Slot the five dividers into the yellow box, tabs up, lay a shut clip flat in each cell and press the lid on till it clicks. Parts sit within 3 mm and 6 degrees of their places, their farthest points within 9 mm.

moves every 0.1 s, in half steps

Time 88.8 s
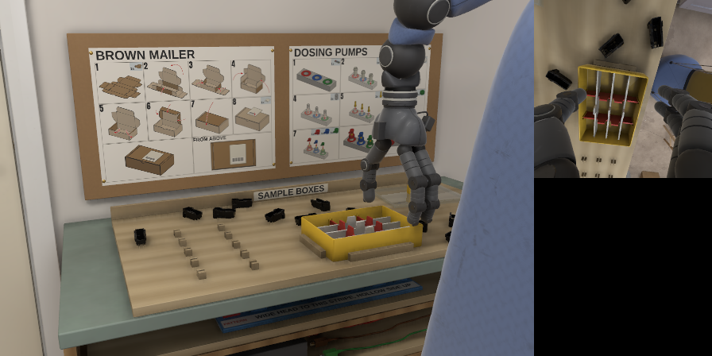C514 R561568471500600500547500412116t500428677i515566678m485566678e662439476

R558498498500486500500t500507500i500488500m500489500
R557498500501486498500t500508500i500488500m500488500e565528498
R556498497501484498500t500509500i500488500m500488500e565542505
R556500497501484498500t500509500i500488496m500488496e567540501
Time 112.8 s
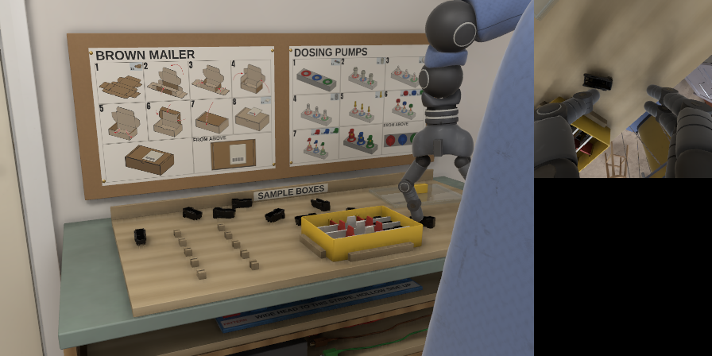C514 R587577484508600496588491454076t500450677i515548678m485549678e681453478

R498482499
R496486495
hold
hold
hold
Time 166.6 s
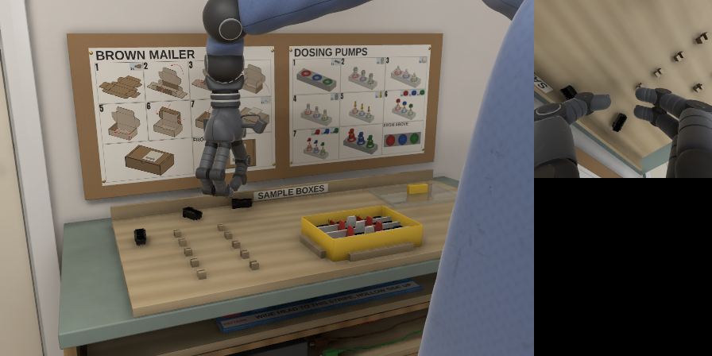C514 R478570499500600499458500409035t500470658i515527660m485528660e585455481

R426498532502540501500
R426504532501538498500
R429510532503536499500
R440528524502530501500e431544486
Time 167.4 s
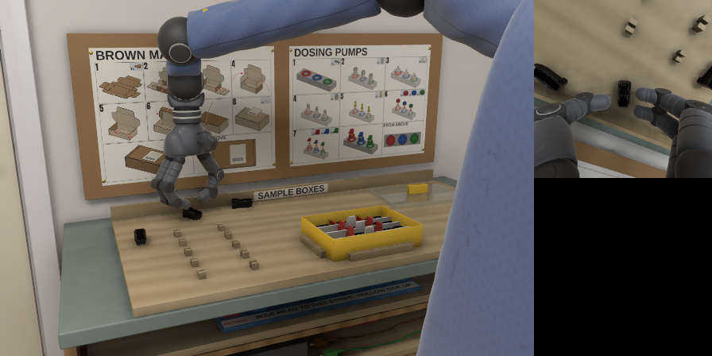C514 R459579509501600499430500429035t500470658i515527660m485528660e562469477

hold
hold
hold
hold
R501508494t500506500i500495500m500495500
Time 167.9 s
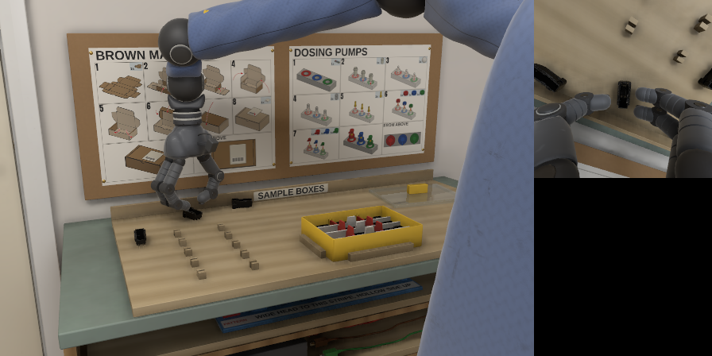C514 R459579509500600500430500428035t500470658i515527660m485528660e562470478

R502516489
R501514491502498501500t500505500i500495500m500495500
Rt500503500i500495500m500495500
Ri500495500m500495500
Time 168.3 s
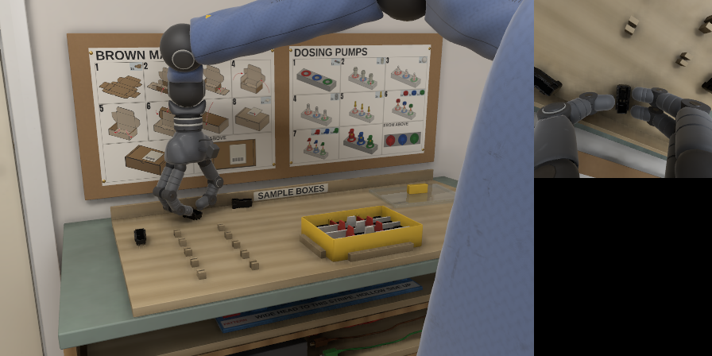C514 R459582508500600501431500428024t500476659i515522660m485523660e563471479

Rt500502500i500495500m500495500
Rt500503500i500495500m500495500
Rt500504500i500495500m500495500
Rt500504500i500495500m500495500
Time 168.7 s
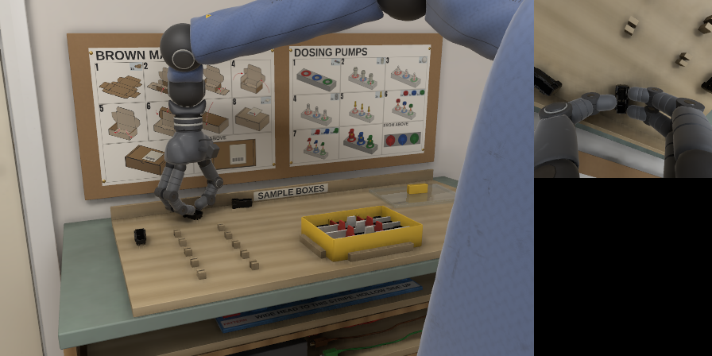C514 R459582508500600501431500428015t500479659i515516660m485517660e563471479

Rt500500499i500499499m500500499
Rt500502498i500497498m500498499
R499498497t500505497i500496497m500497498
R499486497t500507496i500495497m500496498
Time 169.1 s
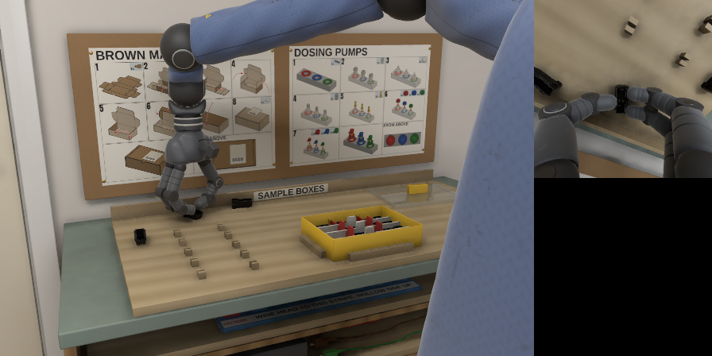C514 R459582508500600500431500428014t500479659i515515660m485516660e563471479

R501470498
R502448497500494500500t500508496i500493497m500495498
R509436494500486500500
R529440483500474500500
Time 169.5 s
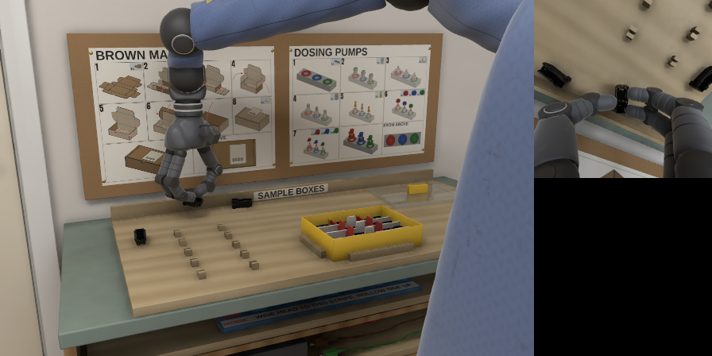C514 R460575508499600500433500426014t500479659i515515660m485516660e565466477

R553458471500466500500e550452503
R573476465500462500500
R584490458500462500500
R589496454498462499500
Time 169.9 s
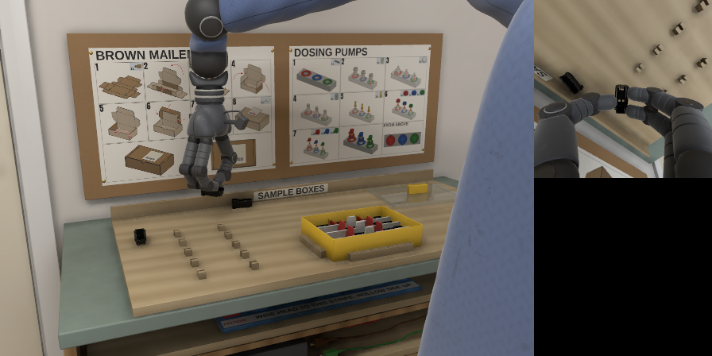C514 R474568501499600501456500410014t500479659i515515660m485516660e580455479

R589498454498462499500
R588498453498462499500e578472510
R589498454499462497500
R590496452499460497500
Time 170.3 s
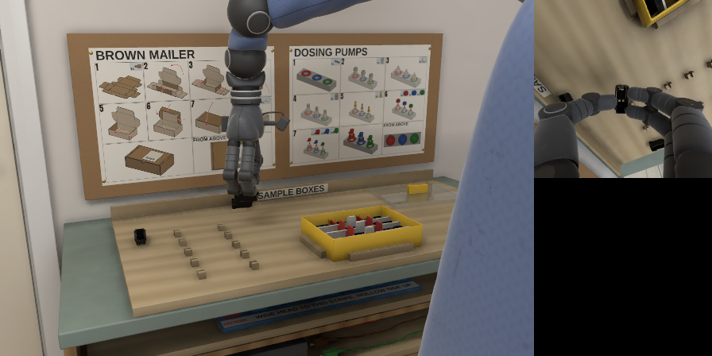C514 R493568491499600501483501402014t500479659i515515660m485516660e598449482

R589496454498462499500
R589498454498462499500
R589498454498462499500e577480498
R588498453498462499500
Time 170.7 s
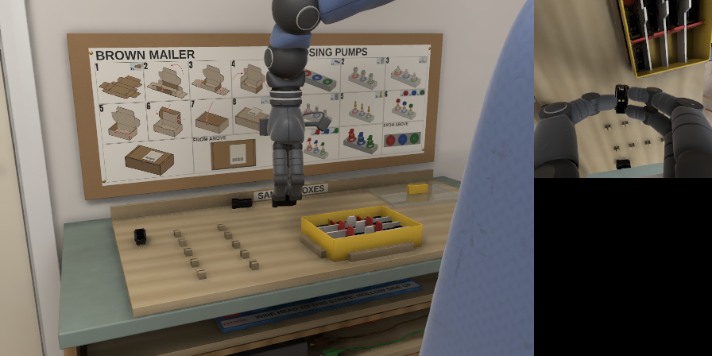C514 R512568482499600500511501401014t500479659i515515660m485516660e616444482

R587496455498462499500
R583498457499466497500
R578502461501472498500
R556506471498484499500e545498499
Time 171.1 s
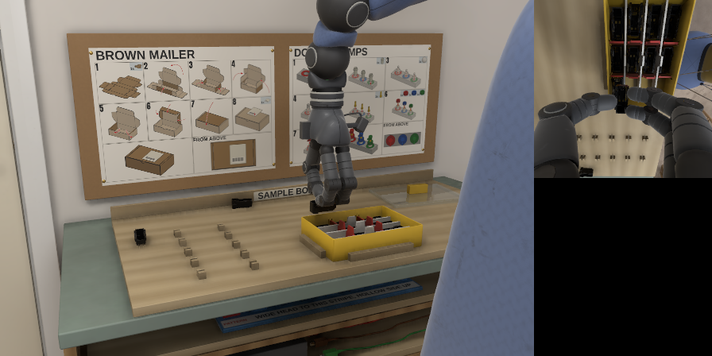C514 R530568473499600501535501406014t500479659i515515660m485516660e631441481

R530508481498494499500e525502501
R510506492
hold
hold
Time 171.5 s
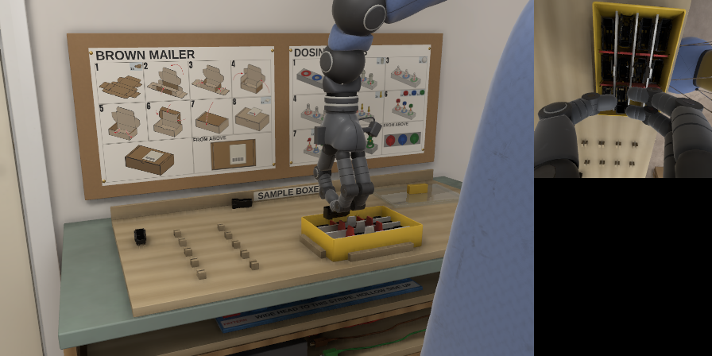C514 R534570471500600500538500407014t500479659i515515660m485516660e634441481

hold
R491500492
R481502488
R477506488
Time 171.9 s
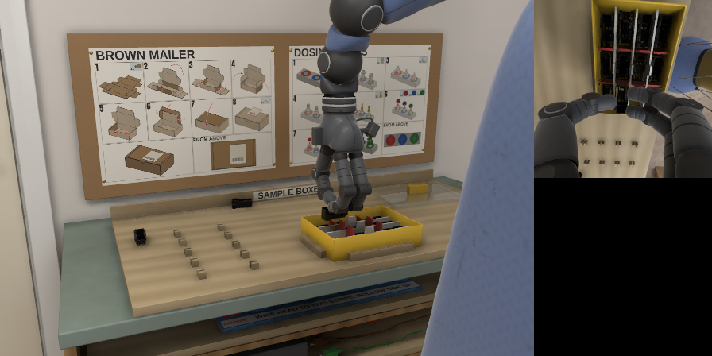C514 R532570470500600500537500407014t500479659i515515660m485516660e632442482

R481510488
R491518492
R498522496
R499522497
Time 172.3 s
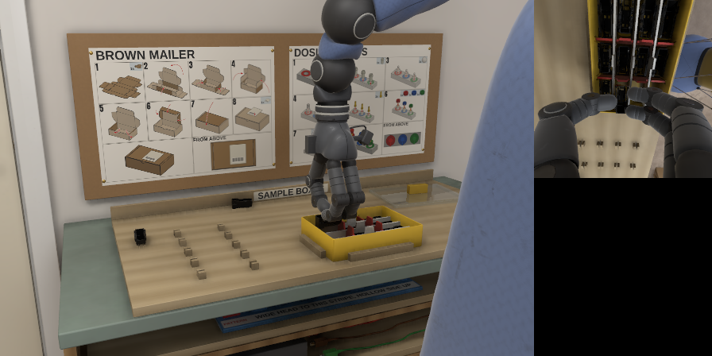C514 R530573469500600500537500407014t500479659i515515660m485516660e629444483

R499516497
R498508496
hold
hold
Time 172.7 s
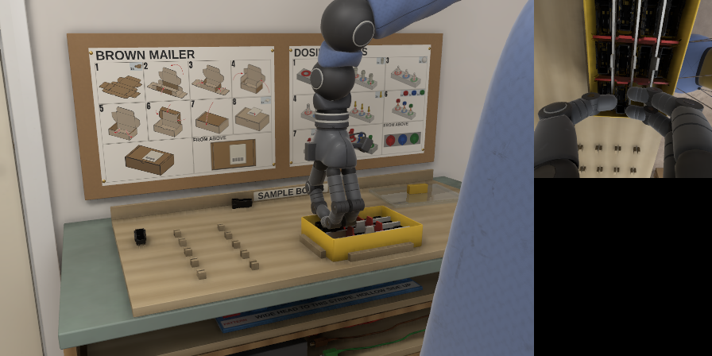C514 R530576469500600500537500407014t500479659i515515660m485516660e628445484

hold
R501496498t500504498i500497499m500497499
R498494499t500501500i500499500m500499500
R498492499t500498500i500502500m500502500
R499488497t500497500i500503500m500503500
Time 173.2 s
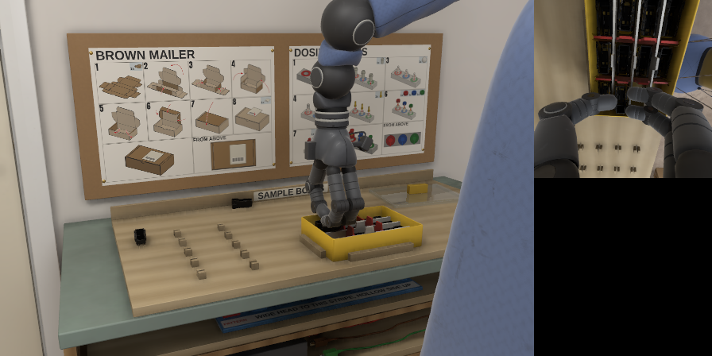C514 R530576469500600500537500407014t500479659i515516661m485516660e628445484

R495480497t500495500i500506500m500506500e500488493
R488474497500498500500t500492500i500511500m500511500
R465472500500490500500t500494500m500509500
R442476502500482500500
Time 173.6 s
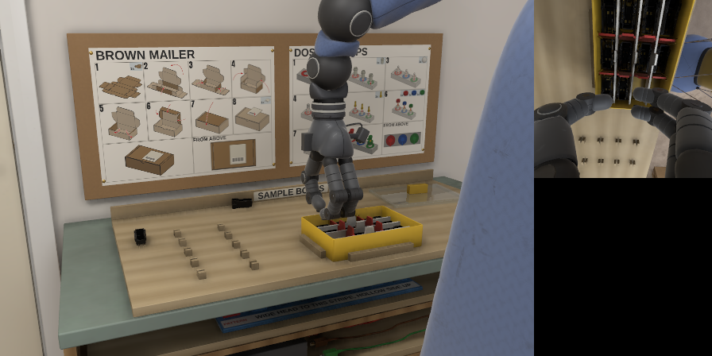C514 R528572469500600500539500408029t500472659i515524661m485524660e626442482

R423484502500472500500
R419492502500466500500e424494486
R419498502500462500500e423494483
R419498502502460501500t500501500
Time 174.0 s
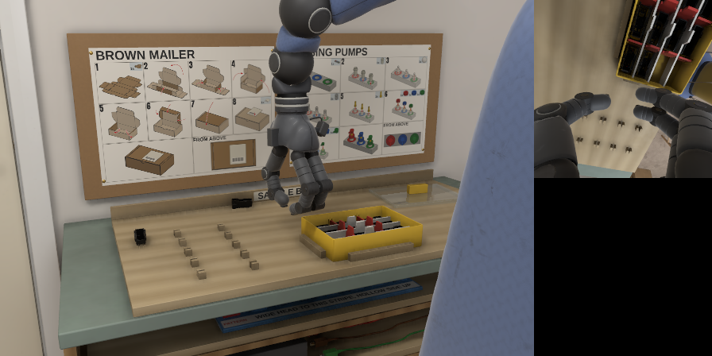C514 R510570470501600499560499420035t500470659i515528661m485527660e611440479

R420498500502460501500
R419498502501460503500
R419498502501460503500
R419498502501460503500e426500476
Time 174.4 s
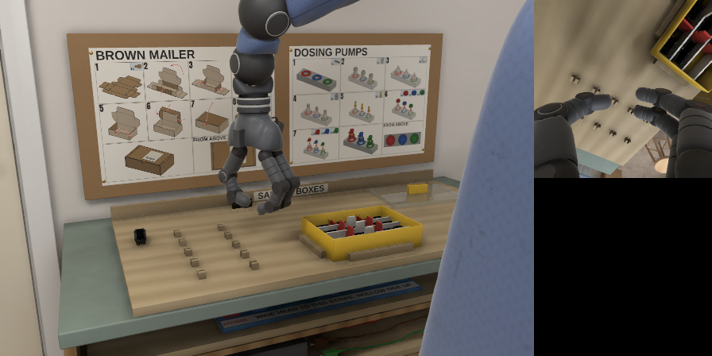C514 R493570471500600499581499441034t500471659i515528661m485527660e595440475

R419498502502462501500
R419498502502462501500
R419498502501460503500
R419498502501460503500
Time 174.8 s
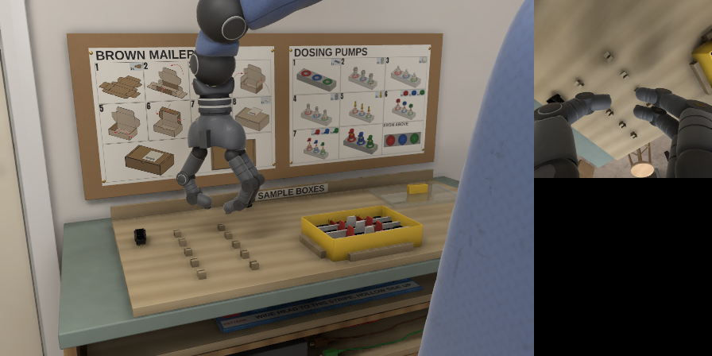C514 R476570472501600500594499467034t500471659i515528661m485527660e579440468

R419498502501460503500
R420498500502460501500
R419498502502462501500
R419500502501462503500
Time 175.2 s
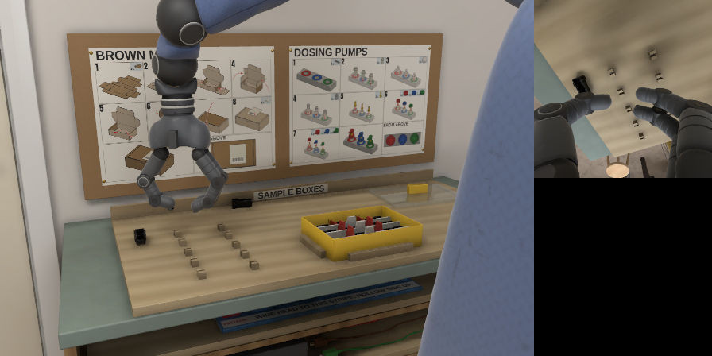C514 R459569473501600500600499495034t500471659i515528661m485527660e563442460

R419504502501462503500
R423512502501462503500
R436526501501470503500e441554492
R454540502502480501500e458572519
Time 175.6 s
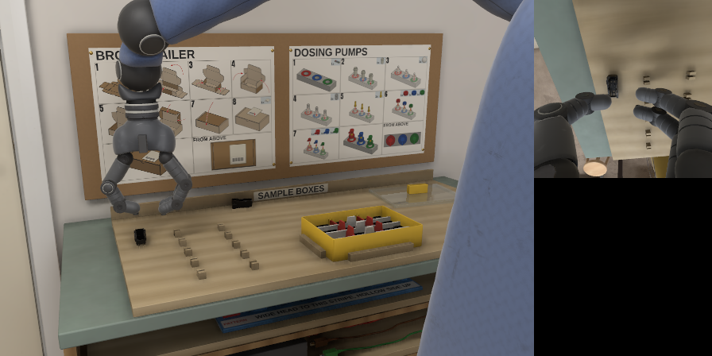C514 R443572474500600499598500522034t500471659i515528661m485527660e549448453

R476542501e474560524
R491530499
R500514496
hold
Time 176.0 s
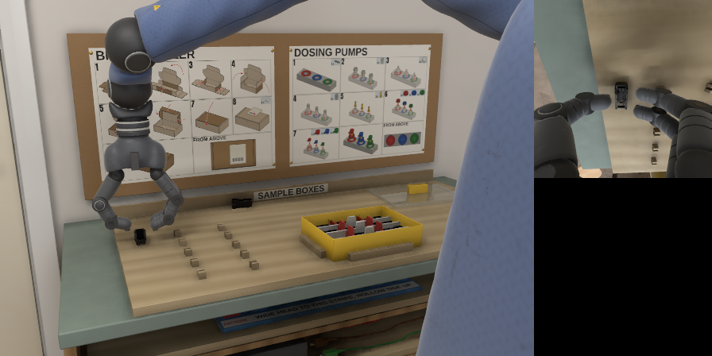C514 R440579474500600500597500525034t500471659i515528661m485527660e545456456

hold
hold
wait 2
R503498499
hold
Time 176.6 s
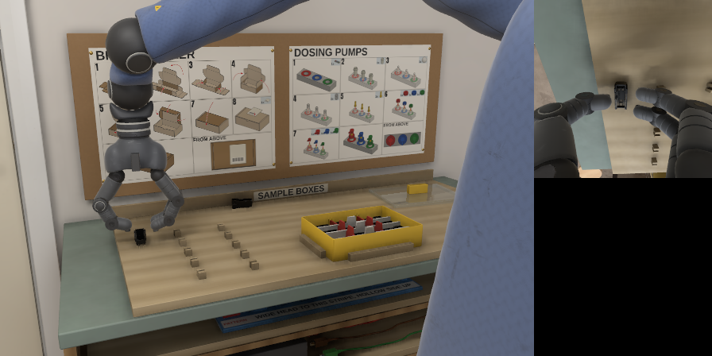C514 R440580474500600500597500525034t500471659i515528661m485527660e546456456

hold
hold
R499508494499492502500t500505500i500494500m500495500
R497516493499488502500
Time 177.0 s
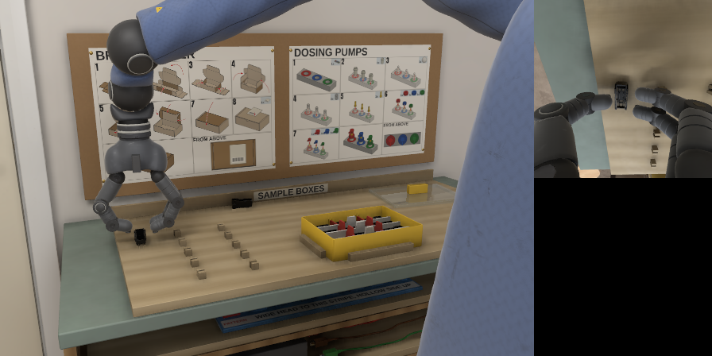C514 R440581474500600499596500529029t500474659i515525661m485525660e546456457

R499512494500490500500i500494500m500495500
Rt500503500i500494500m500495500
Ri500494500m500495500
Rt500503500i500494500m500495500
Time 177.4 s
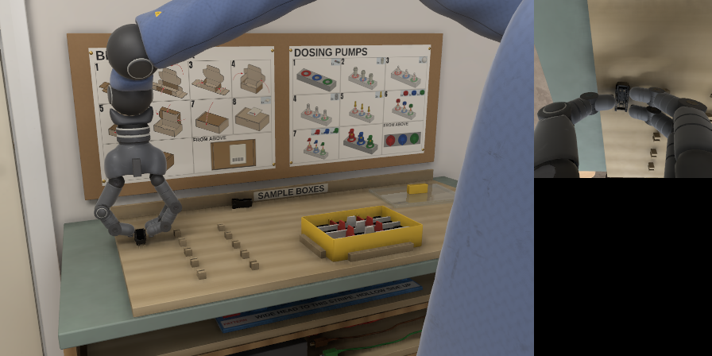C514 R440582473500600500595500531019t500477659i515518661m485519660e545457456

Rt500504500i500494500m500495500
Rt500504500i500494500m500495500
Rt500499499i500499499m500495500
Rt500501499i500498499m500499500
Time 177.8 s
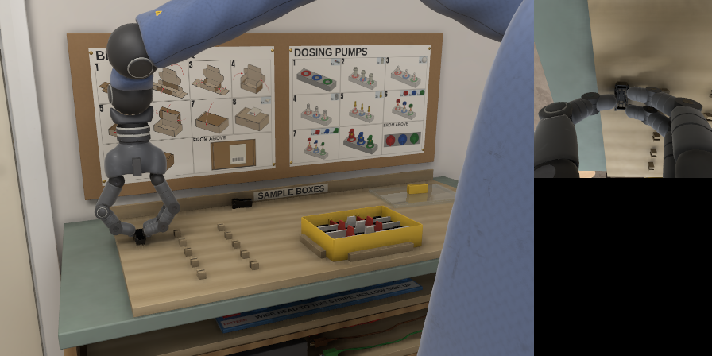C514 R440582473500600500595500531014t500479660i515515661m485515661e545457456

Rt500504498i500497498m500498499
R499496497t500505497i500497498m500499498
R499486497t500506497i500495498m500497498
R501470498500502500500t500506497m500496498
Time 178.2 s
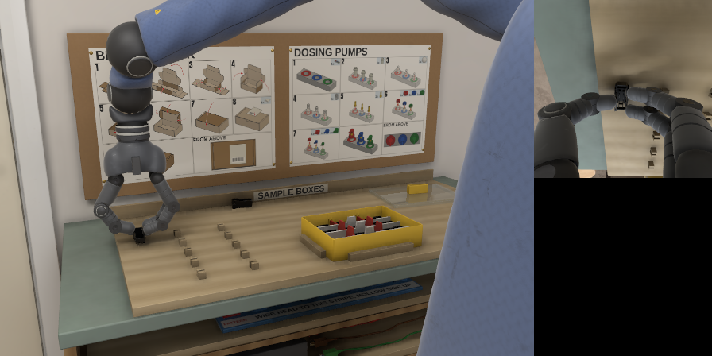C514 R440580473500600500595500531014t500479659i515515661m485515660e545456456

R506448499500508500500t500507497i500494498
R513436498500514500500m500495498
R533442497500524500500
R555458494500532500500t500508496i500493497m500494497
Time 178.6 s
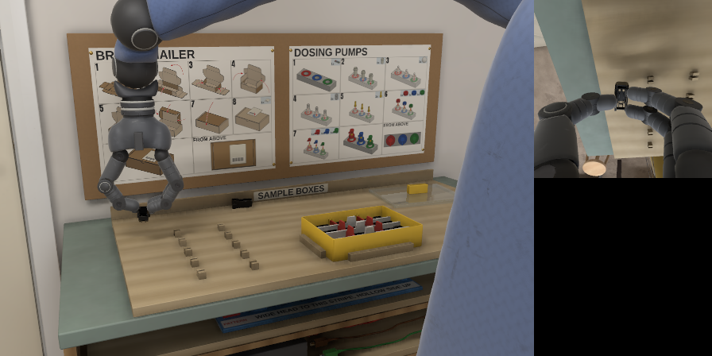C514 R444569473499600500598501518014t500479659i515515661m485515661e550450456

R572478493501536498500
R581490491501536498500
R583496490498536499500
R583496490498538499500
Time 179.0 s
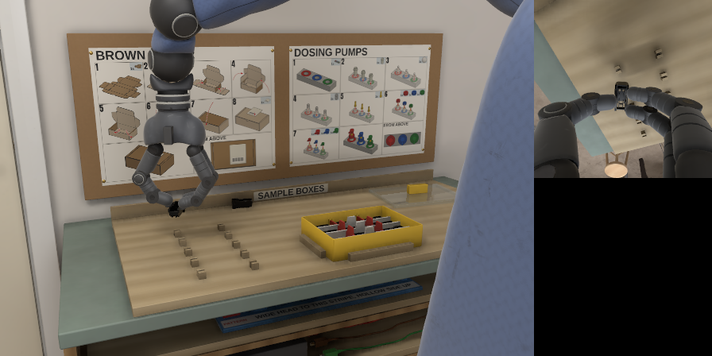C514 R461567471499600500600501492014t500479659i515515661m485515661e566447466

R582498489499538497500e569498537
R580498488499536497500e566498534
R580496488499536497500e568500535
R582496489499536497500e570504536
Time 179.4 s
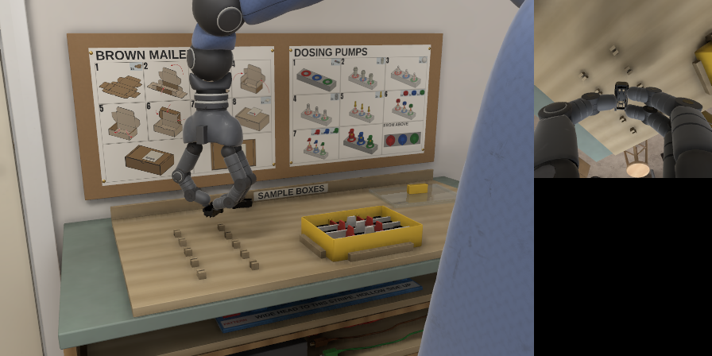C514 R479567469499600501594501465014t500479659i515515661m485515661e582446474

R582498489498536499500e570506531
R582498489498536499500e569506528
R582498489499536497500e569504526
R581498491499536497500
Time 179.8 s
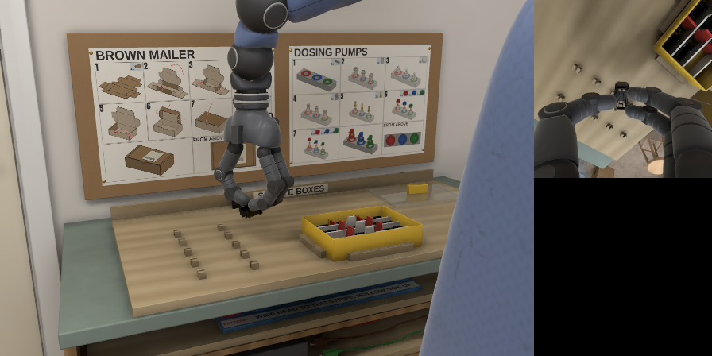C514 R496568468499600500581501442014t500479659i515515661m485515661e598446480

R580498488499536497500
R580498488499536497500
R582498489499536497500
R581498491498536499500e576506514
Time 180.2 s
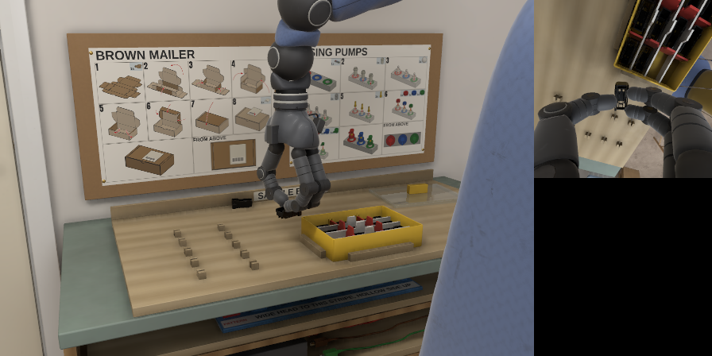C514 R513568466499600500563501422014t500479659i515515661m485515661e613448484

R581496491498536499500
R580496488499536497500
R580500488499532497500
R576504490499526497500
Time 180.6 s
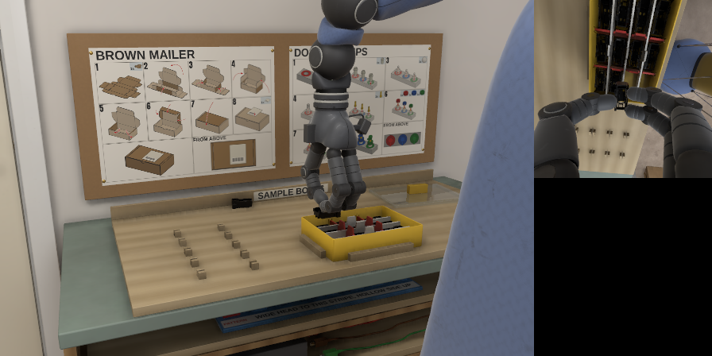C514 R528568464499600500545501410014t500479659i515515661m485515661e630449486

R556506492499516497500e551508505
R534508495e529504502
R512506496
R504502498500500500500
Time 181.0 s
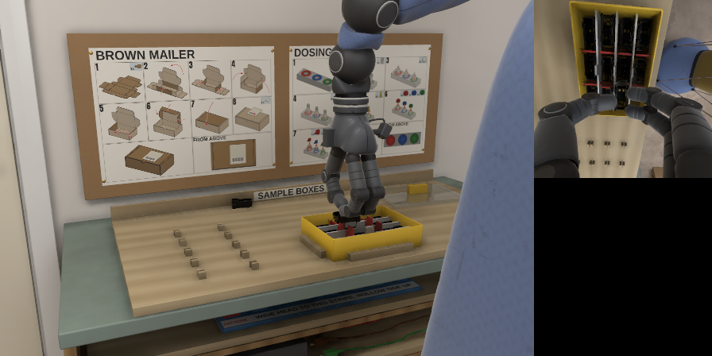C514 R537570463500600500538500407014t500479659i515515661m485515661e637450487

R499498497
hold
Rm500493496
hold
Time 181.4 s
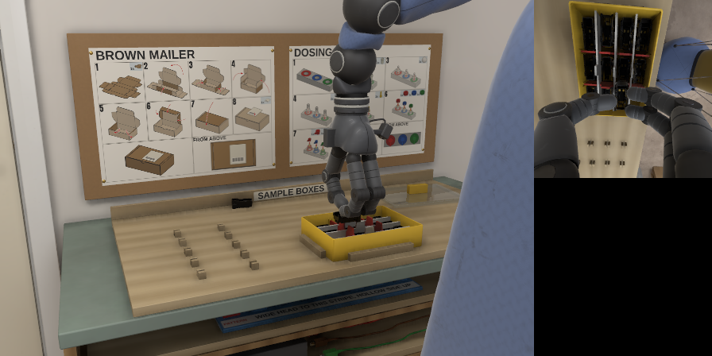C514 R537570463500600500538500407014t500479660i515515661m485515661e638450487

hold
R497496498
hold
R498498496
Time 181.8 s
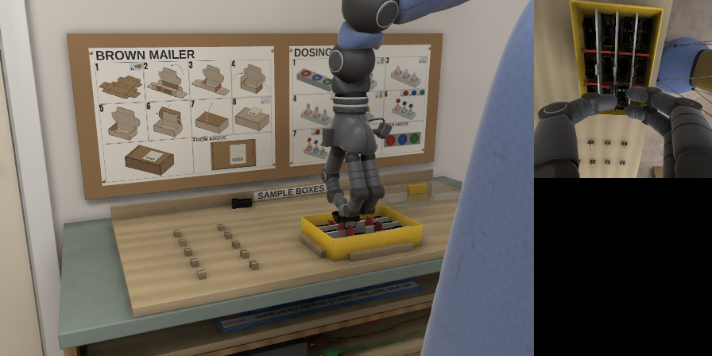C514 R537569463500600500538500407014t500479660i515515661m485515660e637450487

hold
hold
R488498493
R478500486
R473506486
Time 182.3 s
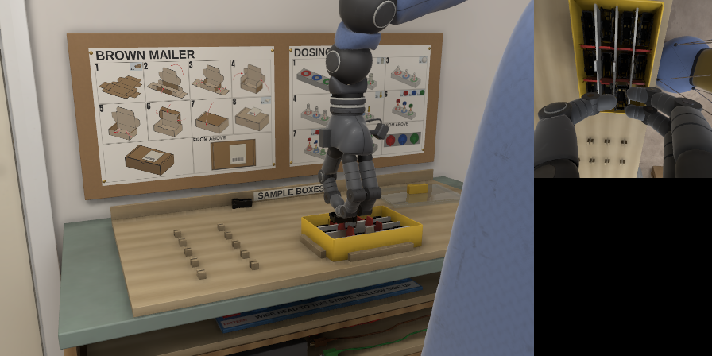C514 R535570463500600500538500407014t500479660i515515661m485515660e635450487

R478512486
R488520493
R496526495
R499524497
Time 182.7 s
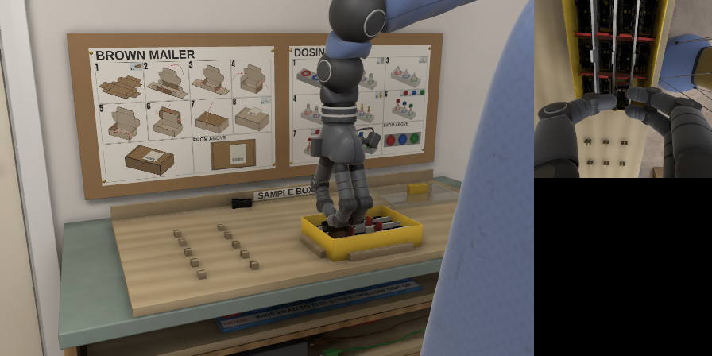C514 R532574461500600500538500407014t500479660i515515661m485515660e630453489

R499518497
hold
hold
hold
